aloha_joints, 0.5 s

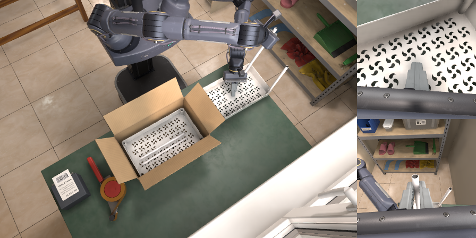R joints -33 69 28 31 3 66 122, 518 318 1213, -10 79 -60, 99 12 0, 10. L joints 70 92 70 106 57 -47 16, 534 227 807, 54 -31 -78, -49 -87 0, 0. Torso joints 580. Base. Camera 894 -369 2074, -29 21 -94, 53 85 3
[1.216, 1.599, 1.227, 1.842, 0.998, -0.814, 0.272, 0.00, -0.568, 1.204, 0.482, 0.533, 0.059, 1.144, 2.133, 0.09, 0.580, 0.000, 0.000, 0.000]

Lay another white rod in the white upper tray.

[1.206, 1.614, 1.207, 1.814, 0.996, -0.818, 0.269, 0.00, -0.527, 0.971, 0.346, 0.744, -0.101, 1.364, 2.165, 0.01, 0.579, 0.000, 0.000, 0.000]
